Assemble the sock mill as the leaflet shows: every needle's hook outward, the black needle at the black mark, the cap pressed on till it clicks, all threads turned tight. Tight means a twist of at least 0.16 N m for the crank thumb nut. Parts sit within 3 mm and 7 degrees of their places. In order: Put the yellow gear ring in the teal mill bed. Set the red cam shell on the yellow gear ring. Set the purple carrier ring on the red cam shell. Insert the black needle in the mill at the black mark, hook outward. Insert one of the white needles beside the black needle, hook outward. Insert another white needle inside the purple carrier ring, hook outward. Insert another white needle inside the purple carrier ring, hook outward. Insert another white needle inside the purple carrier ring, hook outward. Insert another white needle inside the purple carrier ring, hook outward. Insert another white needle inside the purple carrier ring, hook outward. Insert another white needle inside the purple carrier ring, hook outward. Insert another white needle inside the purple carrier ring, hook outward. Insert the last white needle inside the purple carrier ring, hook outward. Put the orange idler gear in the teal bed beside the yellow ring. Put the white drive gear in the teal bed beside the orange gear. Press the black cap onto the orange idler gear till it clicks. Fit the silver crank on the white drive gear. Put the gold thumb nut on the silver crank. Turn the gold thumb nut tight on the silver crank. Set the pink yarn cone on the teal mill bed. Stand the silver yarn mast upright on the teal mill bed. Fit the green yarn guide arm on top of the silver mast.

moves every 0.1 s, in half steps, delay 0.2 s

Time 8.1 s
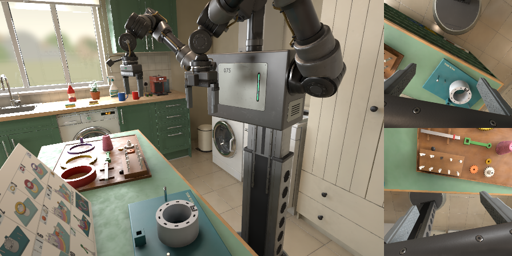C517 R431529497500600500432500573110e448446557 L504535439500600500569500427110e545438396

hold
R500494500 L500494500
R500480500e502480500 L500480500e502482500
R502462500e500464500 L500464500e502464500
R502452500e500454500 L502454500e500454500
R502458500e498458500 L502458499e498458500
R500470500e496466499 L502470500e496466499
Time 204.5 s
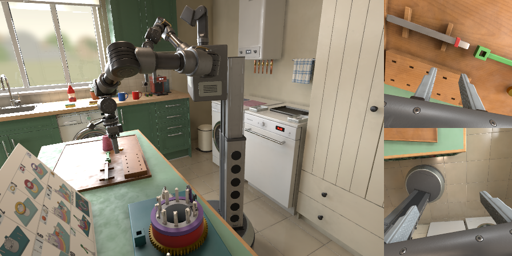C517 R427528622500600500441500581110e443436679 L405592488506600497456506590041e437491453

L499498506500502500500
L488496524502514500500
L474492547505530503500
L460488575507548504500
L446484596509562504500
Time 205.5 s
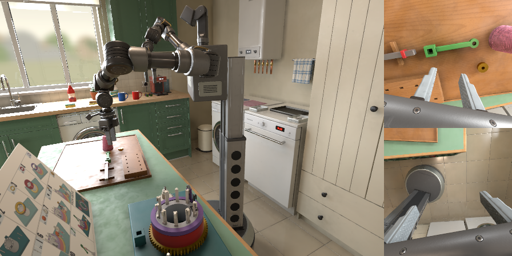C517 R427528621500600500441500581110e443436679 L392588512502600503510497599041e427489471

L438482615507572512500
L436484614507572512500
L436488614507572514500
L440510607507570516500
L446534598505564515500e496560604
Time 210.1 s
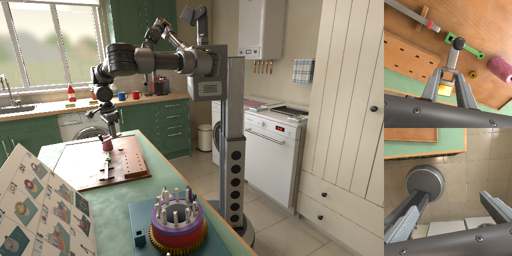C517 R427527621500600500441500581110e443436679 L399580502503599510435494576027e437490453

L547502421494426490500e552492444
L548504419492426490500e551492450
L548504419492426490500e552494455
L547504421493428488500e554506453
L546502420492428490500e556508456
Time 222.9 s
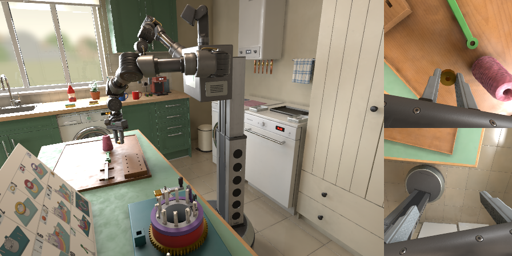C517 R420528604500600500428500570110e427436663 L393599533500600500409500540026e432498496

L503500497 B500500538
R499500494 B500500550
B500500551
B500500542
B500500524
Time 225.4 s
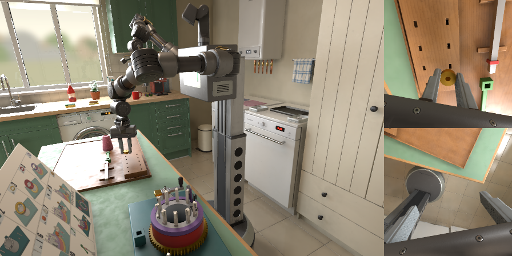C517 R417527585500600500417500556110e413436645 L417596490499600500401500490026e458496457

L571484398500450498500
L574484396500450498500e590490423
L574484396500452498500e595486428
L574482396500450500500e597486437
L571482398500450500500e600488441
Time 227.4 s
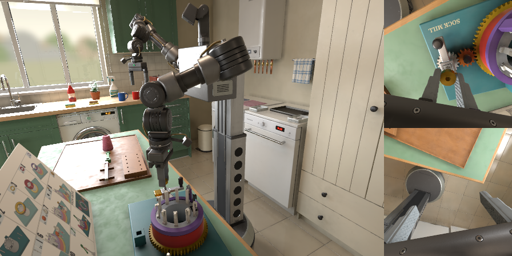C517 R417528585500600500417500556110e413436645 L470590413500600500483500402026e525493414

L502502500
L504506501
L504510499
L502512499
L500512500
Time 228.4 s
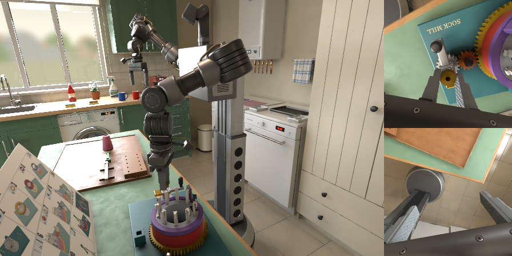C517 R417528585500600500417500556110e413436645 L471593413500600500482501402026e525495414

hold
L500502498500498500504
hold
L500502498500500500500
L500502498500532500500
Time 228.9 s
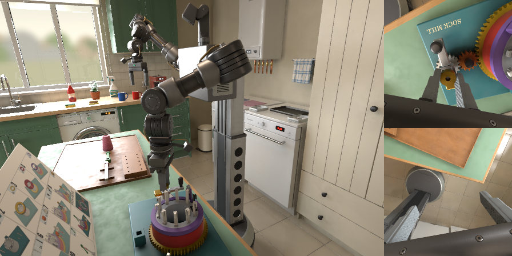C517 R417528585500600500417500556110e413436645 L471594413500600500483500401026e524496414

L500502498500576500500
L500502500500608500500
L500502500500618500500
L500502500500620500500
L500502500500618500500
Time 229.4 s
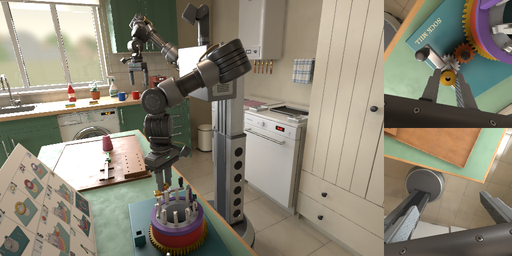C517 R417528585500600500417500556110e413436645 L471594413500600500436500423026e524495414

L500502500500618500500e500506500
L500502500500616500500
L500502498500616500500
L500502500500618500500
L502502500500618500500e504506499
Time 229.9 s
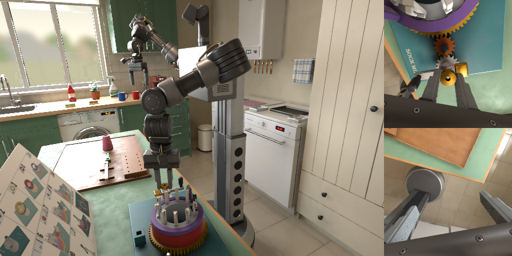C517 R417528585500600500417500556110e413436645 L471594413500600500401500514026e524495414

L502502500500618500500
L502502500500618500500
L502502500500618500500
L502502500500618500500
L502502500500618500500
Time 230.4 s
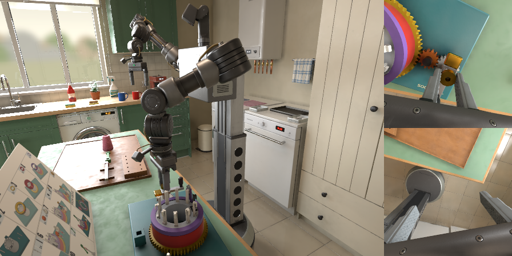C517 R417528585500600500417500556110e413436645 L471594413500600500460500592025e524495414

L502502499500618500500e504510499
L502502499500620500500
L502502499500618500500
L502502499500616498500
L502502499500616498500
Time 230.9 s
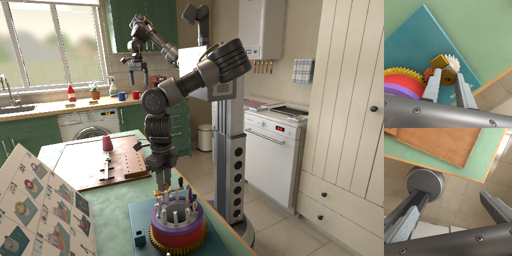C517 R417527585500600500417500556110e413436645 L471594413500600500558500582025e524495414

L500502498500616500500
L500502498500586500500
L500502498500542500500
hold
hold
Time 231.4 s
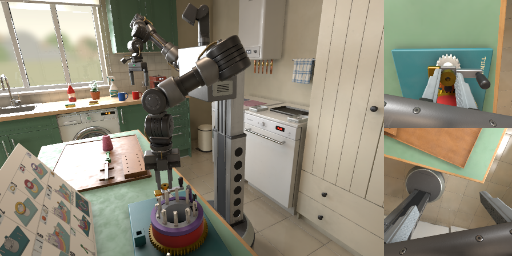C517 R417528585500600500417500556110e413436645 L471594413500600500600500509025e523493414

L500500500500500500500
hold
hold
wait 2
L500500500500500500510
L500500500500500500509
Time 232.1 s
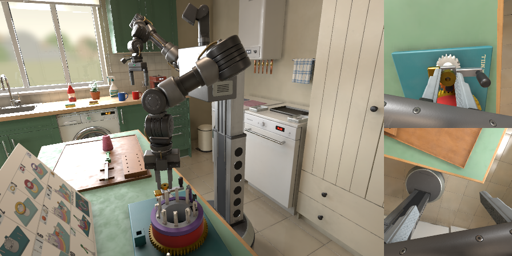C517 R417527585500600500417500556110e413436645 L471594413500600500600500506025e523493414

hold
L500500500
L500500500500474500500
L500502500500428498500
L502502499500392498500
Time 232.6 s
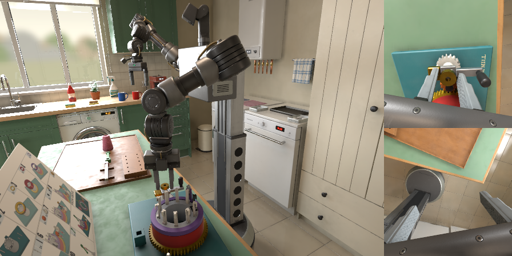C517 R417527585500600500417500556110e413436645 L471594413500600500600500507034e523493414

L500500498500380500500
L500500498500378500500
L500500500500376500500e504508499
L502500500498378500500
L498498501498378500500
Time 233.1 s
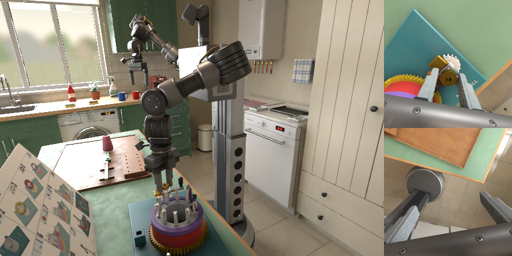C517 R417527585500600500417500556110e413436645 L471595412500600501554499584034e524496414

L500500502500378500500
L500500500500378500500
Re502500500 L502500500500378500500e504508499
L500500500500376500500
L500500500500378500500
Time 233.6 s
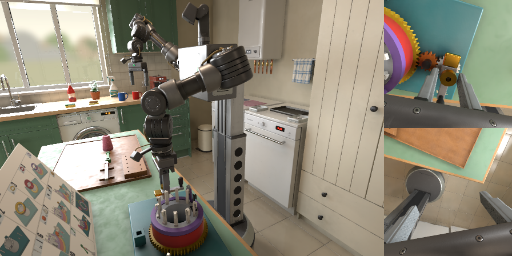C517 R417528585500600500417500556110e413436645 L471595413500600500454500589034e525499414

L500500500498378500500
L500498500498378500500
L500500500500376500500e499504498
L500500500500378500500
L500500500500378500500
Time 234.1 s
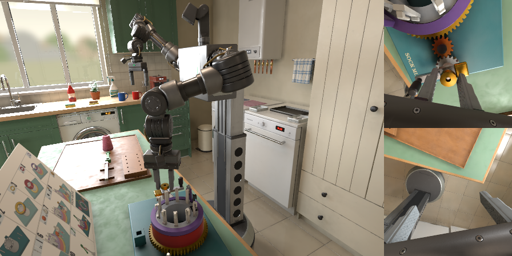C517 R417528585500600500417500556110e413436645 L471594412500600500400500503034e526502414

L500498500500376500500
L500500500500378500500
L500500500500380500500
L500500500500378500500e502504500
L502500500500378500500e498492500
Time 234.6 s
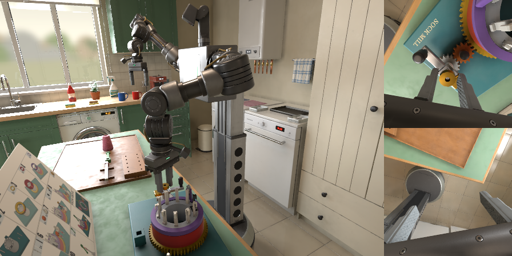C517 R417527585500600500417500556110e413436645 L471595412500600500449500414034e527504414

L500500502500378500500
L500500502500378500500
L500500500500378500500e500506500
L500498498500402500500
L500500500500448500500
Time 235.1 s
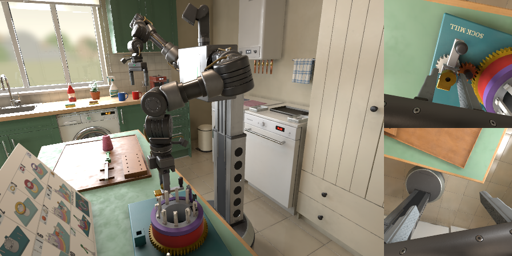C517 R417528585500600500417500556110e413436645 L471595413500600500549500413034e527505414

hold
hold
hold
L500498500500500500487
hold
hold
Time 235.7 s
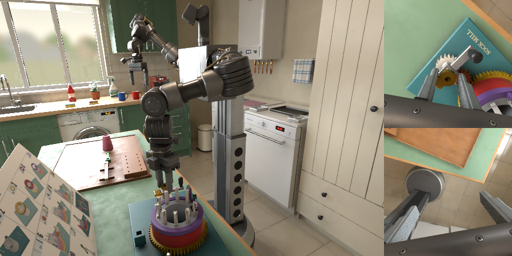C517 R417528585500600500417500556110e413436645 L471595413500600500575500434034e527505414

hold
hold
L502500500500500500495
L502500500500526500500
L502500500500570500500
L502500500500604500500
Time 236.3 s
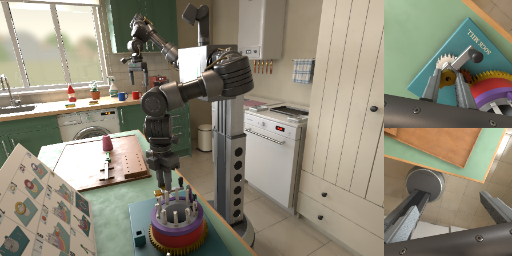C517 R417528585500600500417500556110e413436645 L471595413500600500575500433025e527505414

L502500500500618500500e496486499
L502500500500622500500
L502500500500622500500
L502500500500622500500
L502500499500622500500
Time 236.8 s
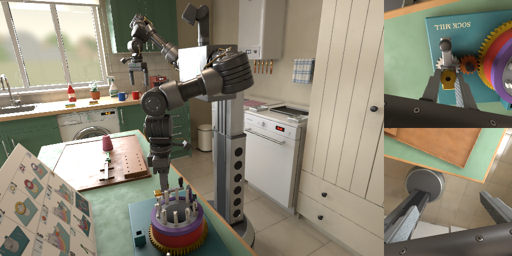C517 R417528585500600500417500556110e413436645 L471595413500600500493500400025e527503414

L502500499500622498500e492486500
L502500499500622498500
L500500498500622500500
L500500498500620500500
L500500498500622500500e494484499
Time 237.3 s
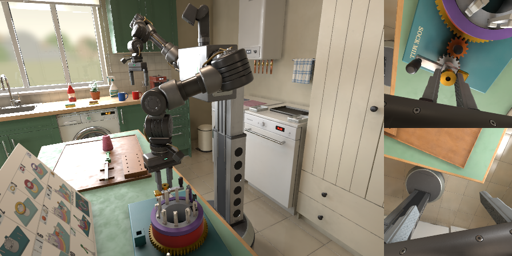C517 R417528585500600500417500556110e413436645 L471595413500600500410500456025e526501414

L500500498500622500500
L500500498500622500500
L500500498500622500500
L500500498500620500500
L500500498500620500500
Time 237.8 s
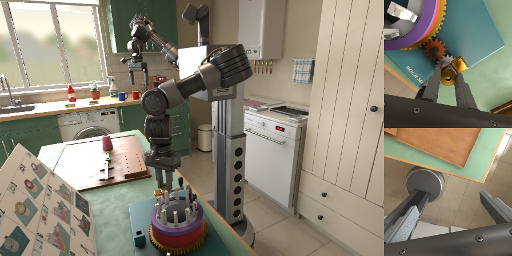C517 R417528585500600500417500556110e413436645 L471595413500600500417500556025e525498414

L500500498500622500500e491482502
L500500500500622500500
L500500500500622500500
L500500500500620500500e500504500
L500500500500622500500
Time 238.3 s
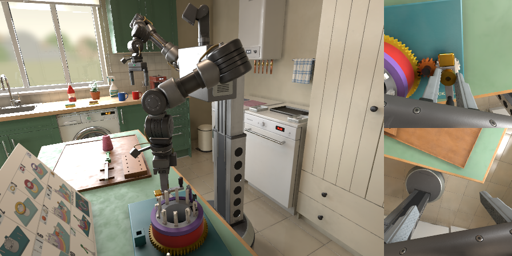C517 R417528585500600500417500556110e413436645 L471595413500600500507500600025e524495414

L500500500500622500500
L500500500500622500500
L500500500500620500500
L500500500500596500500e489486504
L500500500500552500500
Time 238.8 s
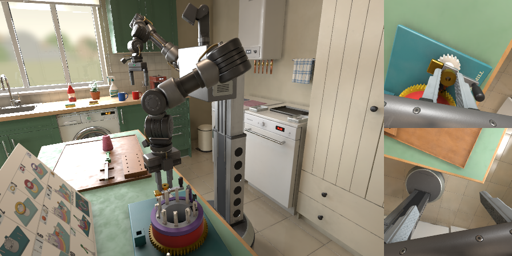C517 R417528585500600500417500556110e413436645 L471595413500600500590500544025e523495414

L500500500500516500500
L500500500500502500500
hold
L500500500500500500510
L500500500500500500509
hold
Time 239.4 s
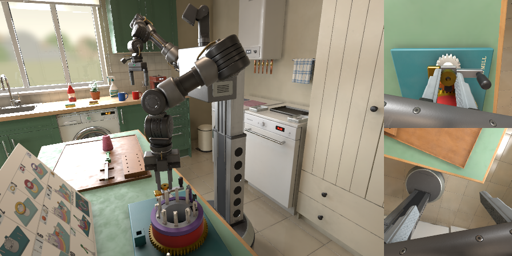C517 R417527585500600500417500556110e413436645 L471595413500600500599500512025e522493415

hold
L500498500500492500500
L500498502500454500500
L500500502500410500500
L500500500500382500500
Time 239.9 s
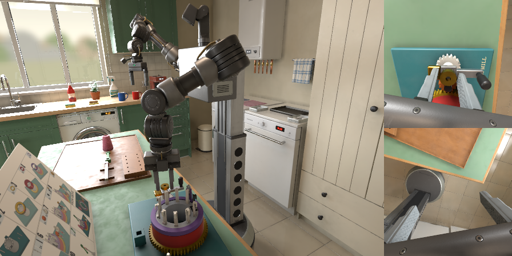C517 R417528585500600500417500556110e413436645 L471595412500600500599500516034e522493415

L502500499500378500500
L500500500500378500500
L500500500500378500500e504508499
L500500500500378500500
L500500500498378500500
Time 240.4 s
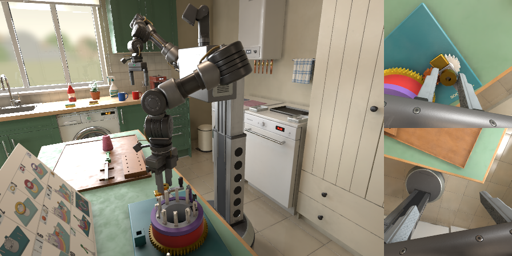C517 R417527585500600500417500556110e413436645 L471595413500600500540500592034e524496414

L501500502500378500500
L500500500500378500500
L500500500500378500500e502508499
L500500500500378500500
L500498502500378500500
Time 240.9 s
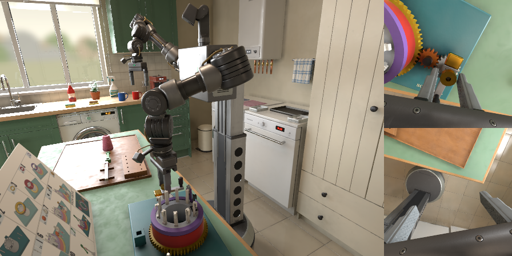C517 R417528585500600500417500556110e413436645 L471595412500600500440500580034e526499414

L500500500500378498500
L500500500500378498500e498508500
L502500500500376500500
L500498500498378500500
L500498500498378500500
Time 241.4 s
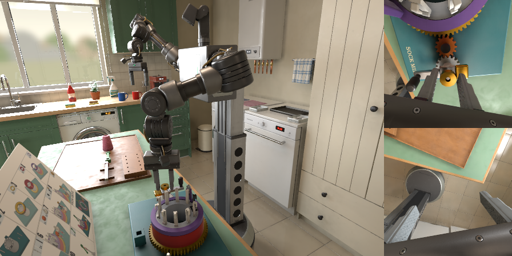C517 R417528585500600500417500556110e413436645 L471595413500600500401500487034e526502414

L500500500500378500500e500506500
L500502500500378500500
L500500500500376500500
L500500500500378500500
L502500500500376500500e498496500
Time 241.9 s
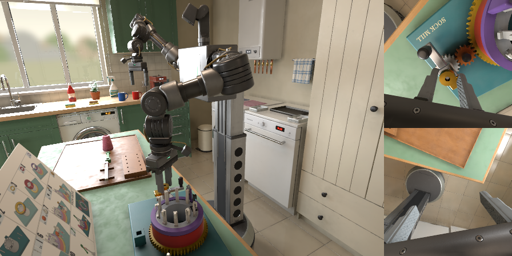C517 R417527585500600500417500556110e413436645 L471595413500600500462500407034e527504414

L502500500500376500500
L500498502500378500500e498496500
L500500500500386500500
L500500500500424500500
L500500500500468500500
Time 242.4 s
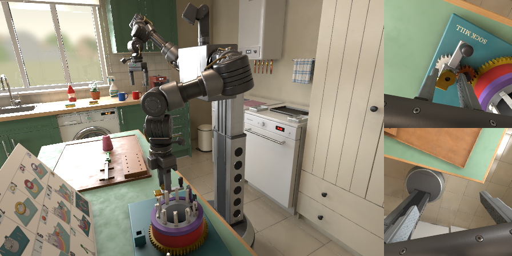C517 R417528585500600500417500556110e413436645 L471595413500600500562500421034e527504414

hold
hold
hold
L500498500500500500487
hold
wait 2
